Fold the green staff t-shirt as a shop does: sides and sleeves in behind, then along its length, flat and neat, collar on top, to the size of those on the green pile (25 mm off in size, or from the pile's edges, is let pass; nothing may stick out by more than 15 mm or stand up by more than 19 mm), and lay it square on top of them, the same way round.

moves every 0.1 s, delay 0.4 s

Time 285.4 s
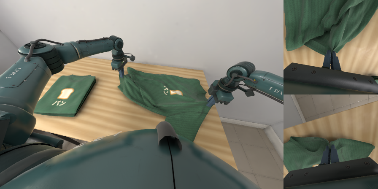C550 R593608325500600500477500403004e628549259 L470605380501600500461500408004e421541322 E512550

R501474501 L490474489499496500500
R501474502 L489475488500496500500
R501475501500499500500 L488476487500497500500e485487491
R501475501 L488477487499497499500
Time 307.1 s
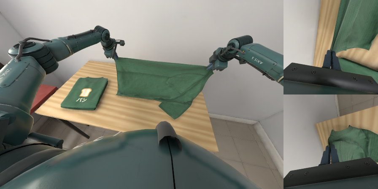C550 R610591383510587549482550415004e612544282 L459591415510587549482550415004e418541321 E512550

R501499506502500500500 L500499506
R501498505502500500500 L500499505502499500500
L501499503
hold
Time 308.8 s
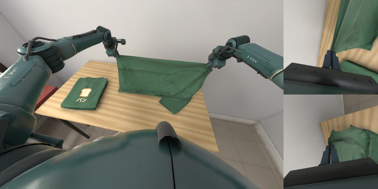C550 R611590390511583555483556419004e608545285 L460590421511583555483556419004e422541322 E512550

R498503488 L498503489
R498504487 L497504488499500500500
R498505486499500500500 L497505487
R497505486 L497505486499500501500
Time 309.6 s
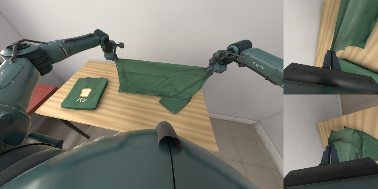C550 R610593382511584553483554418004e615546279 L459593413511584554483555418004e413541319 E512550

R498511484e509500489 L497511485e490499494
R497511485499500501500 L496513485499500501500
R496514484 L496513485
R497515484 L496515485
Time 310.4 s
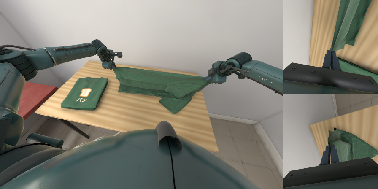C550 R607602368510585551483552416004e623548269 L456602399511585551483552417004e403542313 E512550

R497518484 L497518484
R497518484499500500500 L496518484
R496518484 L496518485
R497517484 L496517485499500500500
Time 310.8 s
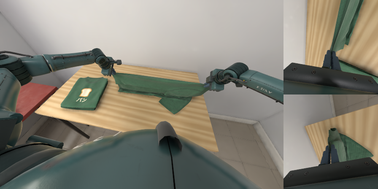C550 R606609362510586550483551416004e625550265 L454609393511586551483552416004e399544310 E512550

R497516484 L497516484
R497516484 L496516484
R497515485 L496516485
R497514486 L497515486
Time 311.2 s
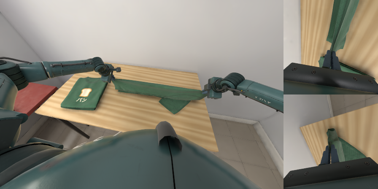C550 R604618354510586549483550415004e627553260 L453618385510586550483551416004e396547307 E512550

R497514486 L497514486
R498514486 L497514486
R498513487 L497513487500500501500
R498512488 L497512488
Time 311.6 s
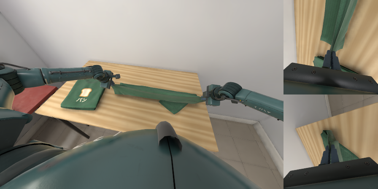C550 R602625347510586549483551415004e628555256 L452625378511586549483550415004e393549304 E512550

R498512488 L497512489
R498511489 L497511490
R498510490 L497510490
R498509491 L498509491
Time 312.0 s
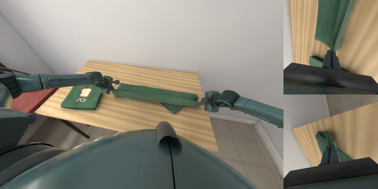C550 R601631341510586549483551415004e629557253 L450631372510586549482550415004e391552301 E512550

R498508492 L498508492
R499507493 L498507493
R499506494 L498506494
R499505495 L498505495
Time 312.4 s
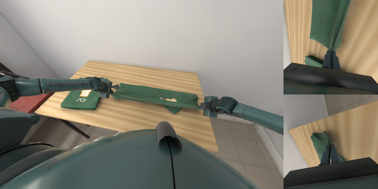C550 R601635337510586549483551415004e630559250 L449635368510587549483550415004e390553299 E512550

R500503497 L499503497
hold
hold
hold
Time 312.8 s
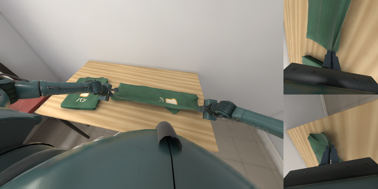C550 R600639334510586549483551415004e630560249 L449639365510587549483550415004e389554298 E512550

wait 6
R500500499
R500501498 L499502499
R500503497 L499504497
R499505496 L499505495501500500500
R499506494e501499500 L498505494e500498500
R499507493 L498507494e500500500
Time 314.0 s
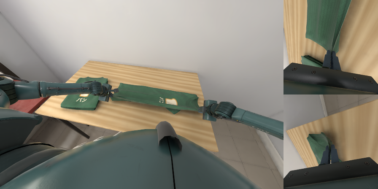C550 R600639333510586549483551415004e630560248 L449639364510587549483550415004e389555298 E512550

R499507494 L499508494
R498509492501500501500 L498509492
R498509492 L498508492501500500500
R499509492 L498509492
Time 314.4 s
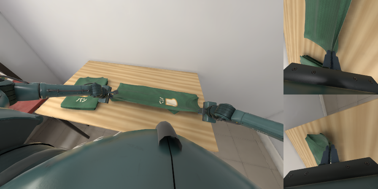C550 R599641332510586549483550415004e630560248 L448641363511586550483551416004e389555297 E512550

R498509493 L498509493501500501500
R498510492 L498510493
R498509493 L498509493
R499507494 L498508494
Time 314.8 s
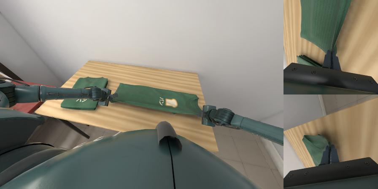C550 R599645328510586550483551416004e630561246 L448645359511586550483551416004e388556296 E512550

R499506495 L498506495
R500506496500501499500 L499505496
R500504497 L499504497
R500502498500500500500
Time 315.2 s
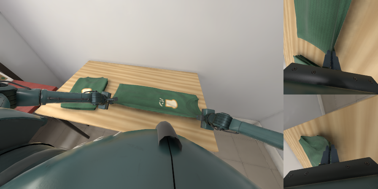C550 R598648325510586550483551416004e630563245 L447649356510586551483552416004e388558295 E512550

hold
L500500500
hold
hold
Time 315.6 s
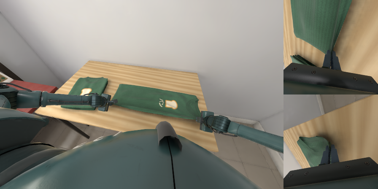C550 R598651323511586550483552416004e629564245 L446651354510586551483552416004e388559295 E512550

R500500500500500500519 L499500499500500500520
R500500499
R500500498 L499500498
hold
hold
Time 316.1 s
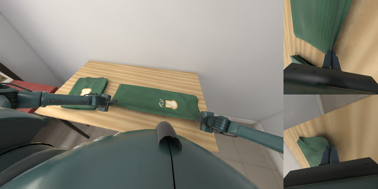C550 R598651323510586551483552416007e630564244 L447652354510586551483552416004e388559295 E512550

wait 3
R499498497 L500498497499500500500
R498495493499500500500 L500496494
R498493491 L498494491499500500500
R498492490499500500500 L497492490498500500500
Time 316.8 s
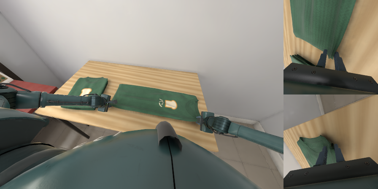C550 R598652322510586550483552416023e630564244 L446652354510586551483552416024e388559294 E512550

R498491488498500501500 L498490489
R498489488497500501500 L498489488498500501500
R498487490 L499487490498500501500
R499485492498500500510 L499486492497500500509
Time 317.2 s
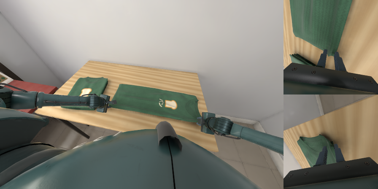C550 R597649319510586550483551416023e630563242 L446650350510586549483550415024e386558293 E512550

R499484495497500500500 L499484495497500500500
R499483497497500501518 L499483496497500500514
R499483497497500501500 L500482497497500500500
R500481497497500500507 L500481498497500501508
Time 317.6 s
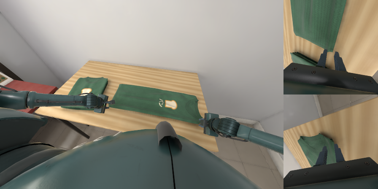C550 R596645315510588547482548414023e632560239 L445645346510588547482548414024e383555290 E512550

R500481498497500500500 L501481498497500501500
R499481499498500501507 L500482498497500500507
R500482499498500501500 L500482499498500500500
R500483499498500500505 L501483499498500500505
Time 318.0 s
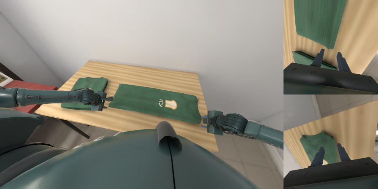C550 R596636313509590543482544412046e634556237 L444636344509590543482544412045e381551288 E512550

R500485499498500500500 L501485499498500500500
R500486499498500500503 L500486500498500500503
R500489500498500500500 L500488499
R500491500 L500491499499499500500
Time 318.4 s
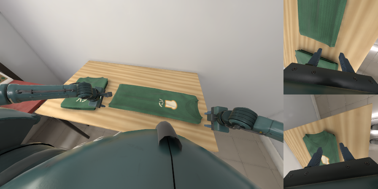C549 R596628312508591540481540410060e635552235 L444628343509592539481540410060e379548286 E512550

R500495500 L500495501
hold
hold
hold
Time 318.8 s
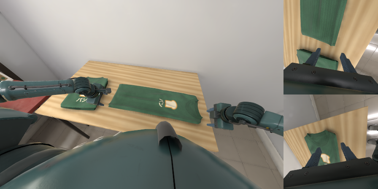C549 R595623312508592537481538409064e635550235 L444623343508592537481538410064e378546285 E512550

B504501500
B516502500
B531505500
B544507500
B551508500
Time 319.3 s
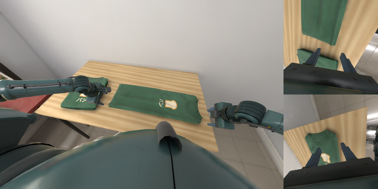C550 R595621312508593537481538409064e635550235 L444621343508593537482538409064e378546285 E512550

B550508500
B543507500
B530505500
L500499498 B513502500
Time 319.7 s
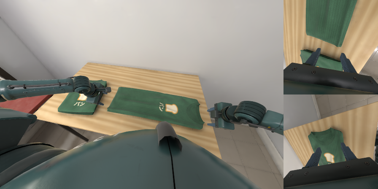C549 R595621312508592537481538409064e635550235 L444621343508593537482538409064e378546285 E512550

hold
R500499499 L500499499 B498500500
B494499500
B491498500
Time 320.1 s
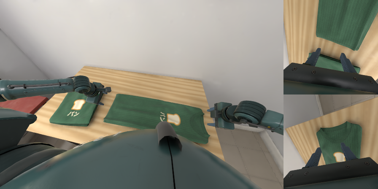C550 R595622311508593537481537409064e635550234 L444622343508593536482537409064e378545284 E512550

hold
hold
hold
hold
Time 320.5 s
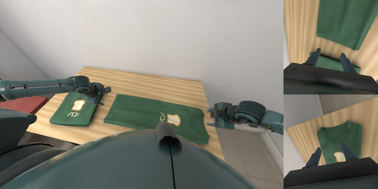C550 R595621312508593537481538409064e635550234 L444622343508593537482537409064e379546284 E512550

hold
hold
hold
hold
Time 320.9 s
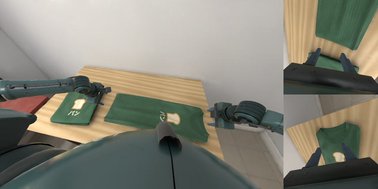C550 R595621312508593537481538409064e635550234 L444622343508593537482538409064e378546285 E512550

hold
hold
hold
hold
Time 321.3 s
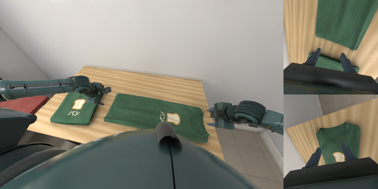C550 R595621312508593537481538409064e635550235 L444621343508593537482538409064e378546285 E512550

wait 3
B498500500
B496499500
B495499500
B496499500
B501500500
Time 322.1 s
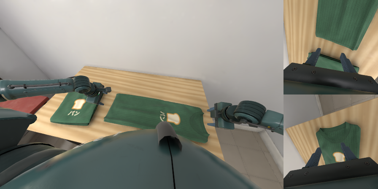C550 R595621312508593537481538409064e635550235 L444621343508593537482538409064e378546285 E512550

R497500500500502501500 L504501502499502500500
R495501501500504501500 L508501504499504501500
R493501499499505501500 L511500504499505502500
R492501498499505502500 L512500504499505501500
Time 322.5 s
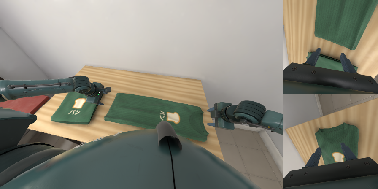C549 R595621312508593537481538409064e635550235 L444621343508593537482538409064e378546285 E512550

R491501499500506502500 L513501505498506501500
R490501500500507502500 L514502506498507502500
R490501500500507503500 L516501506498508502500
R488501499499508503500 L517501506498509502500
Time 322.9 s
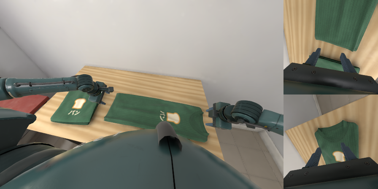C549 R593621312509593536475537410064e635551236 L448622345509593535476536410064e380546288 E512550

R487502499499509503500 L519502506497509502500
R486503500499509503500 L519503507497509502500
R485503500499509503500 L520502507497510502500
R485502500499510504500 L521502506497511503500
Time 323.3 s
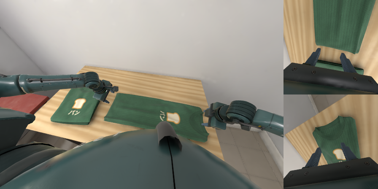C550 R589622311509593535465536414064e634552239 L454622347510594531465533412064e384548294 E512550

R484503500499511504500 L522503506498511503500
R483503500500512504500 L523503507497512502500
R482503501500512504500 L523503507497512503500e522500518
R482504501499512504500 L524503506497512503500e524500518
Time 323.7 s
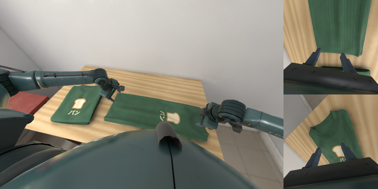C550 R582623311509594532451532419064e632556244 L463623350510596525451527417064e391549301 E512550

R482505501499512504500 L524504505496513503500e525501517
R481504501499512504500 L524504505496513503500
R480504501499513504500 L524504505497513503500
R480505502499513505500 L524505504497514503500
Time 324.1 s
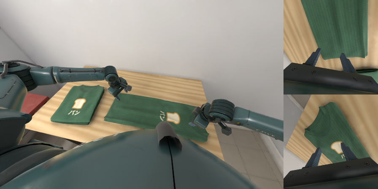C550 R574625312509595530435528429064e629560250 L473625352510598519435521427064e400551309 E512550

R480505502499513505500 L524505504497514503500
R480505502499513504500e487510515 L524505503496513503500
R479505503499513504500e487510515 L523505502496513503500
R479505503499513505500e486511513 L523505501497514503500
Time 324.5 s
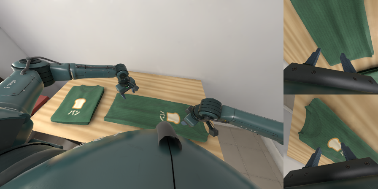C550 R566627312508596527421523443064e625565256 L484627355508599512421514441064e411551316 E512550

R479506503499513505500 L522505500497514504500
R480505504499513504500 L522505499496513504500
R480505504499512504500 L522506499497512502500
R480506504500511503500 L521505499497512501500
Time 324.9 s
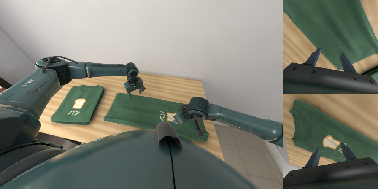C550 R556629313507597524410516460064e619570263 L494629356505600505409507459064e424553321 E512550

R481506504500510502500 L520505499497511501500
R481506504500509502500 L520506499498509500500
R482506505500509502500 L519506498498509500500
R482506505500509502500 L518506498498509500500
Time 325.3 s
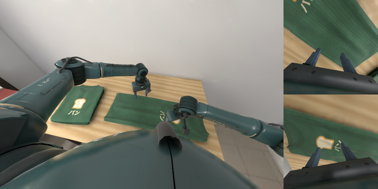C550 R547631315505597522403509479064e612576268 L504631355501600500403500477064e436555324 E512550

R483506505499508502500 L518506498499508499500
R484506505499508502500 L517506498499508499500
R484506504500507502500 L515506499498508500500e521501498
R485506504500507502500 L515506498498507500500
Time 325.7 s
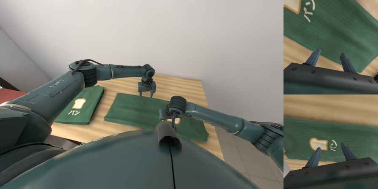C550 R539634317505598521400507493064e605581272 L513634354499600496400499493064e446558324 E512550

R486506505500507502500 L514506498499506500500
R487505505500506501500 L512506498499506500500
R488505504500505501500 L511505498499506500500
R489505503500505501500 L510504498499505500500
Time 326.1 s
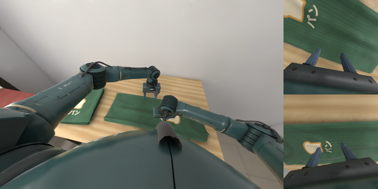C550 R532637319505598520400504505064e597584275 L520637354499600493400499505064e455559323 E512550

R490504503500505501500 L510504498499505500500
R491503504500504501500 L509504498499505500500
R492503503500504501500 L507504498499504500500
R493503502500503501500 L505503499499503500500
